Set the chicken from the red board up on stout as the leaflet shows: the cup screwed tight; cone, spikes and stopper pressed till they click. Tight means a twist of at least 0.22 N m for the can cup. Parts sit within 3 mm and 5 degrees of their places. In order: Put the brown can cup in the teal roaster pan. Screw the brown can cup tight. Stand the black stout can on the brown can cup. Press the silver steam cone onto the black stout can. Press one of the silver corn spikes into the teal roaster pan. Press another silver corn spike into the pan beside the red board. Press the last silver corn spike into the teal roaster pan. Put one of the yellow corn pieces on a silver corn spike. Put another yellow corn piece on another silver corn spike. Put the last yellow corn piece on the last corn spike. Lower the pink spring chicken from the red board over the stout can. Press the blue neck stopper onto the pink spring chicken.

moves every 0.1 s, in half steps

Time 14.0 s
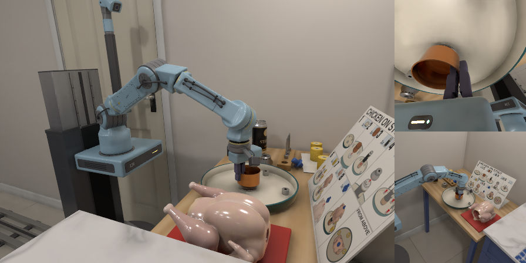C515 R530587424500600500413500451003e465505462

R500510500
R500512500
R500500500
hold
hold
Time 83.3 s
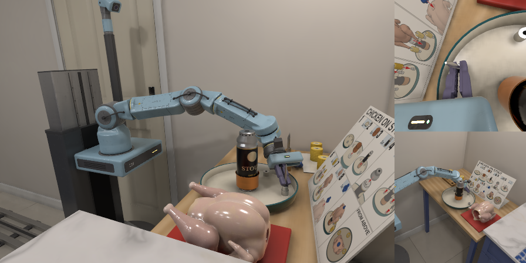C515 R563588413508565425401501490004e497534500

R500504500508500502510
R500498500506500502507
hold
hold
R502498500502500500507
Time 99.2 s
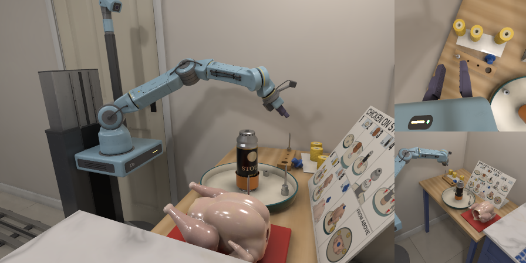C515 R591556490564577509514500401029e492505532

R512616518500492498500e522552507
R508608512500492500500e522554503
R504586508
R502558504500496500500
R502532504
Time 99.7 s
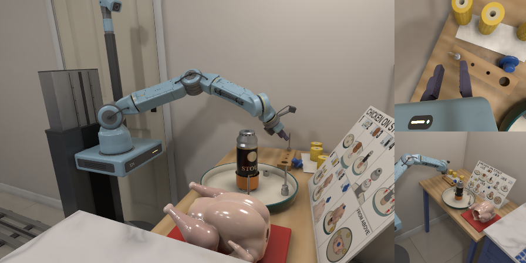C515 R593579493563577512519500402032e497517533

R502516502
R500506500
hold
hold
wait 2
R506510500
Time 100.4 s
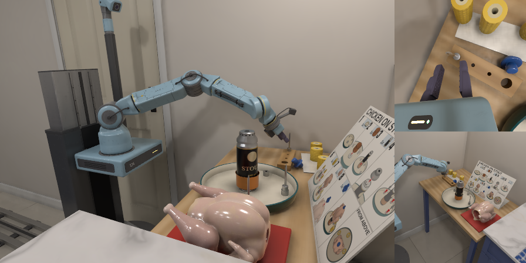C515 R593580493563576512519500402032e497518533

R512520502500500500490
R518528506
R524528511500500500484
R522526513
R516520510500498500497
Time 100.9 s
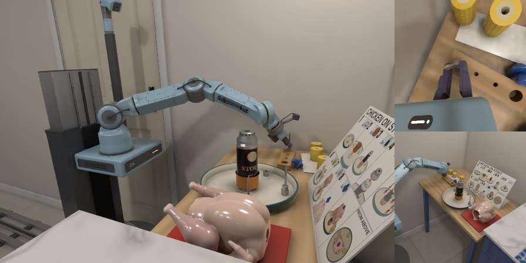C515 R598587495563577512519500402015e499526531

R508510508
R502504504
R500502504500500500494
R500502504500500500494
R500502502500500500494
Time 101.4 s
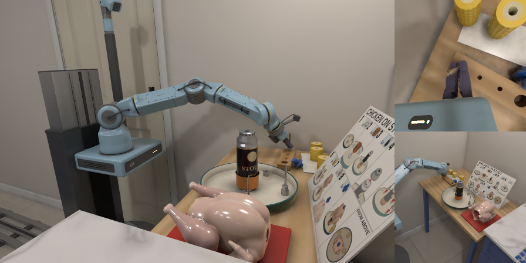C515 R599588496563577513520500402002e499527531

hold
hold
hold
hold
hold
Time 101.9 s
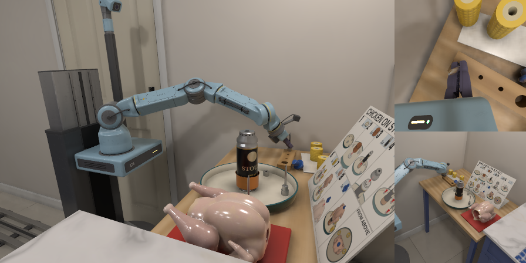C515 R599588496563576513520500402003e499527531

hold
hold
hold
R500500502
R500484502
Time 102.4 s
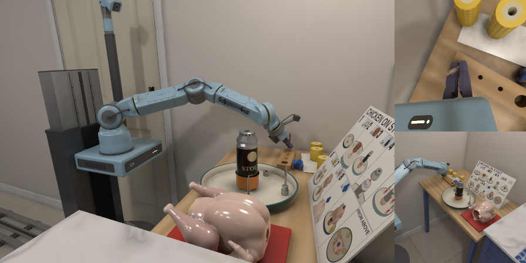C515 R599588496563577512520500402004e499527531

R500460502
R500428500
R496414492500502500500e488460504
R473438461500512500500e486456508
R448478431500524500500e484456512
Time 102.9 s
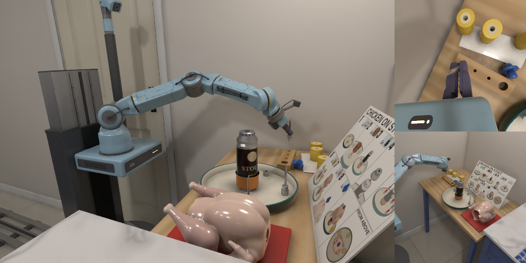C515 R596572493563577510516500401004e497518532

R432502410500528500500e486462504
R426514406500530500500
R428520406500530500500
R426522406500530502500
R430520410500528502500e498492484
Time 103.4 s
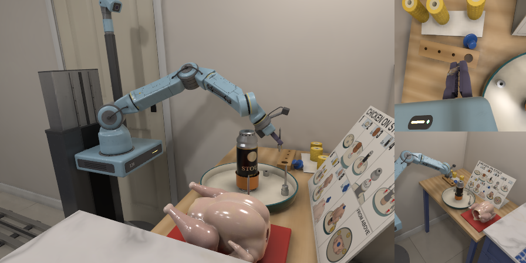C515 R577576468564577493489500401004e494510530

R438518420500526500500
R455514443498518500500
R467508459498512500500
R483504478500508500500
R492504488
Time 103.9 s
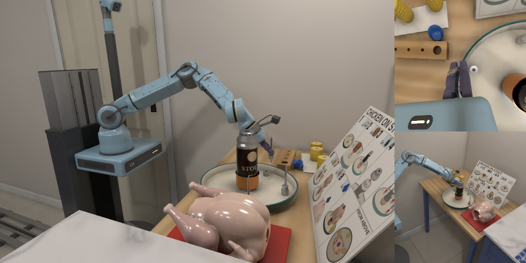C515 R566579454562576483473500404004e494509527

R496502496500502500500
hold
hold
hold
hold
R490506492
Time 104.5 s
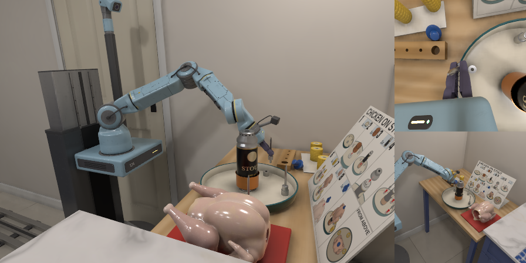C515 R565579453562576482472500404004e494509526

R480512481500500502500
R477516477
R478518481
R486520490
R494520496
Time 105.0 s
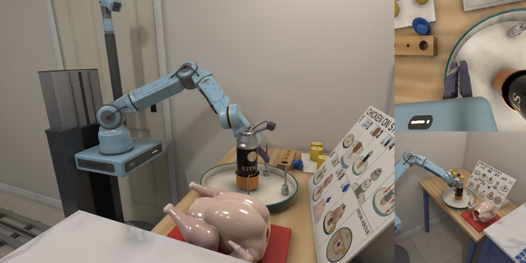C515 R560583449561577482472500404004e494509523

R498520498
R500516500
R500510500
hold
hold
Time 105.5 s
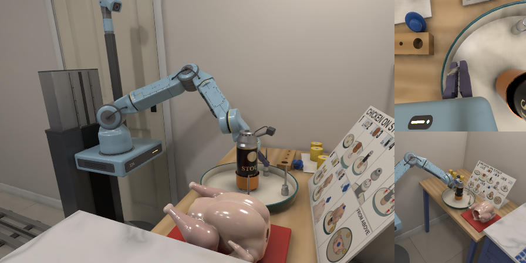C515 R560587449561577482472500404004e495511523

R500506500e504510502
R500516500
R500520500
R498522500
R500528500
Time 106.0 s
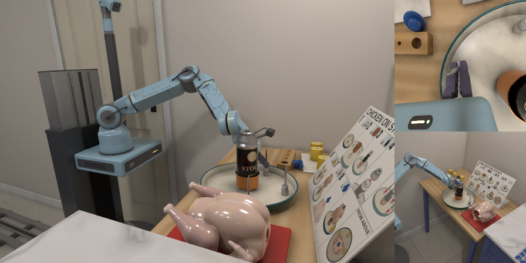C515 R560588449562576482472500404004e495513523

R500534500
R500540500
R500544500
R500546500
hold
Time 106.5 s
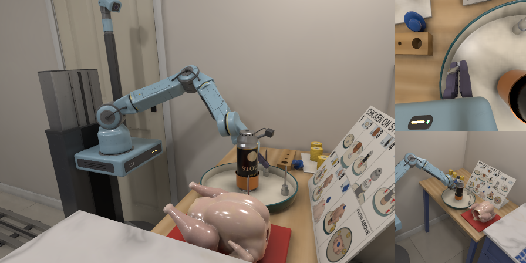C515 R560589449564575482472500404004e495513523

hold
R500522500502500508500
R500502500502500508510
R500498500500500506507
hold
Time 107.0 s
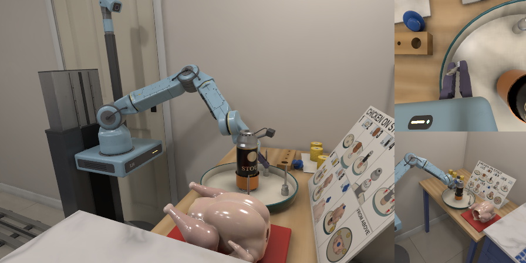C515 R560588449562577482472500404014e495512522

R500498500
R500498500500500500507
R498498496
R494498494
R482486498
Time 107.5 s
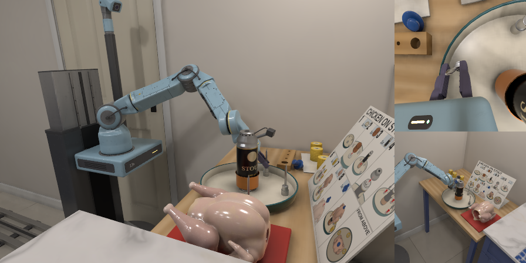C515 R559588448561577482472500404020e495512522

R472468507e488468514
R472434511500500498500e477448519
R480406509500498496506e468434517
R494388506500498494500e464432515
R510380506498498494504e464438513
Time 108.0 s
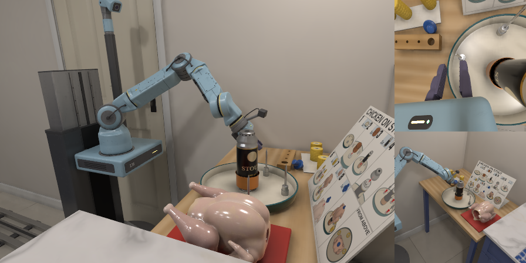C515 R554568450564575483473500404026e488498526

R530378511498498492500e470452513
R548388517498498490505e482472514
R575416526496498490500
R601442535496498490503
R615474541498498490500
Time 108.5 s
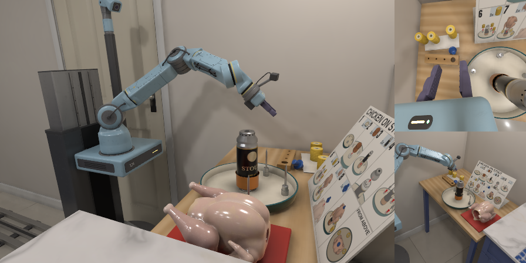C515 R570542455570569482475500403038e485493529

R619490543498498490504
R615502541496498492500
R609506539496498492505
R595516534498498490500
R585532530498498490500
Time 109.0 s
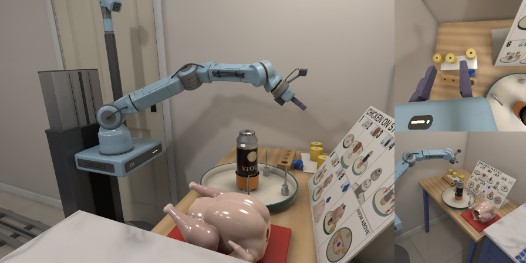C515 R600541466575563482476500403047e495512523

R575544526498498492504
R562572520498498490500
R548602515498498490503
R532618509498498490500
R516612502498498492500e510564506
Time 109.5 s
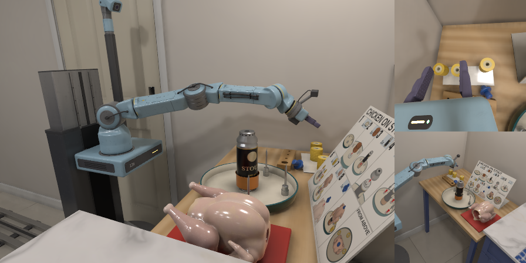C515 R615563472580556482478500402054e500533516

R506592502498500494500
R506564502498500496500
R502534500
R502520500
R500506500500500498500
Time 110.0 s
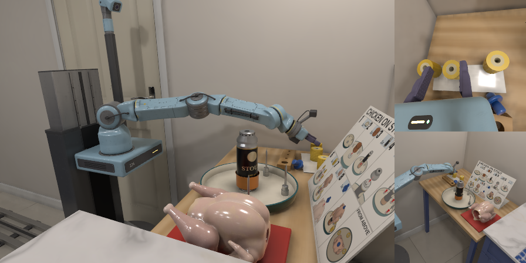C515 R616578472582554481478500402054e501542517

hold
hold
hold
hold
R500518498
R502538496
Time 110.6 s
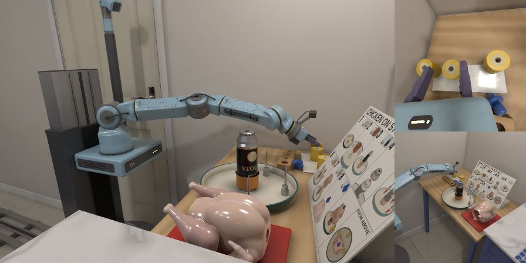C515 R616580472583553481478500402054e501542517

R504548496
R506540500500498500496
R506526504
R504508504500500500500
hold
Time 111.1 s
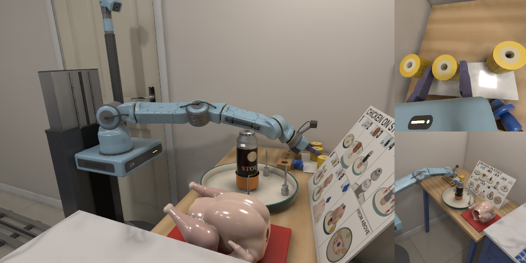C515 R618588472583553482479500402050e501550513

hold
R500500498500500500490
R500500500
hold
R500500500500500500494
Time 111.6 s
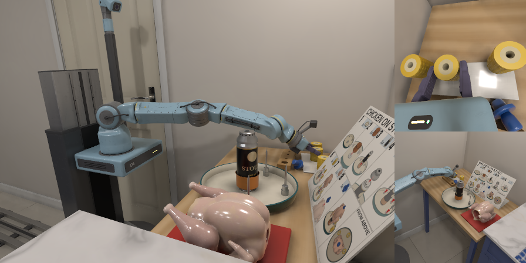C515 R618588472583553482479500402044e501549513

hold
hold
R490478502
R480460503496498502500
R474454505474486507500
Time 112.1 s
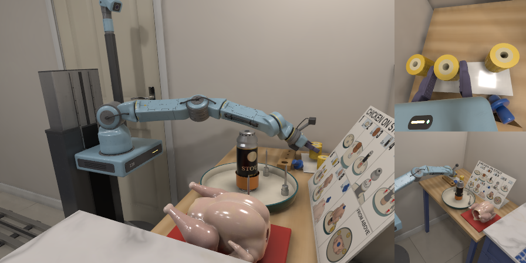C515 R616583473583553482480498402043e501543518

R472466499450472513500e501452544
R474472495433464520500
R474474493421460530500
R474478489419462538500
R474478487421464542500
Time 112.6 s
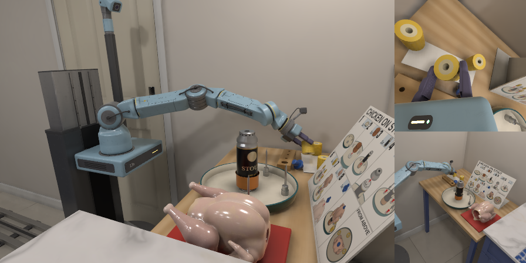C515 R608576471577558473518440422043e501533528

R472478485423462548500e499500524
R468478483429460554500e500502516
R466476481432456560500
R467476479436454562500
R465476475442450565500
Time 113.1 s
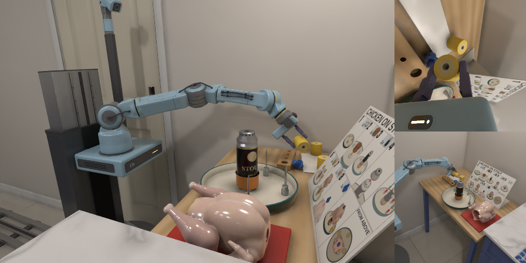C515 R600570466558570457573432487043e500532530

R463476473446446567500
R461476469450444567500
R461478469452442567500
R459480465454440567500
R459480465454440567500e498490494
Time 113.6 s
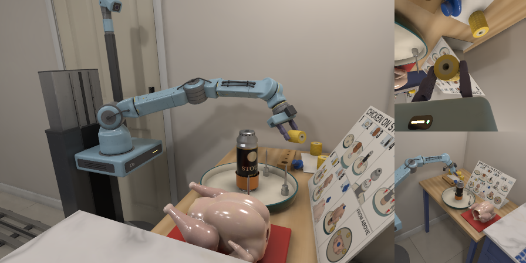C515 R589564458536577448585496552043e499526525

R461482463456442567500e498494496
R461484463458442569500e496492500
R459484459458444571500
R459488461460446573500
R461490463462448577500
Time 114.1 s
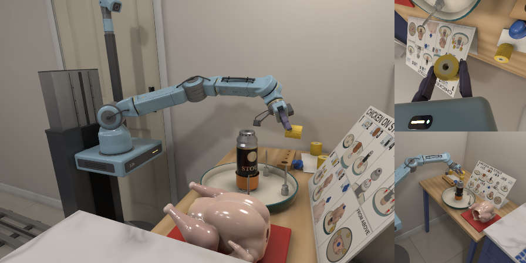C515 R578560448519571432527562573043e499524525

R463492463466452579500
R463494465472456583500
R465496465476460585500
R467498469484462588500
R467500471490462594500
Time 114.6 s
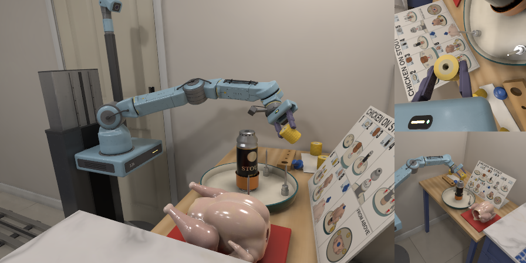C515 R568558438497559419444565550043e499527521

R467500471498464590500e503522470
R471502475506466588500
R475502479508472570500
R478500483509478550500
R484498492507486530500
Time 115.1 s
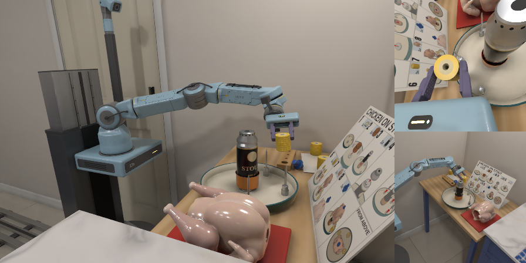C515 R560558432480553418404507528043e499530514

R490498494504492514500
R494498498
R498500500500500502500
hold
hold
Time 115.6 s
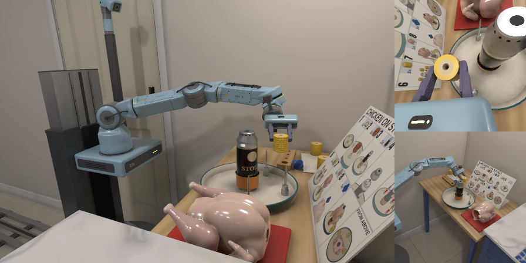C515 R559558431479553418403500525043e499529514

hold
R498502482
R499504464500498500500
R497508444
R498508440
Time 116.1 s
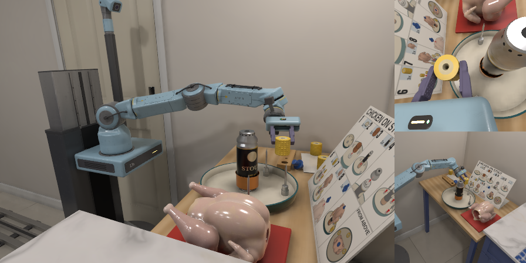C515 R559559424479553418403500524043e498532507

R497510444
R499512460
R499518478
R500526492
R502532500
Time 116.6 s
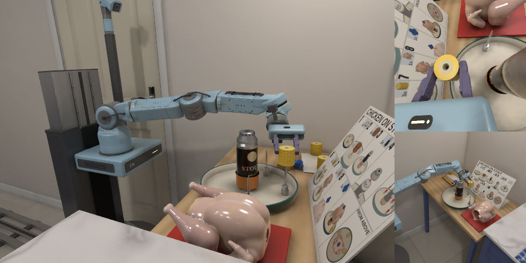C515 R558563415480553418403500524043e496539495

R500538500
R498542500
R500542500
R500542500
R500542500
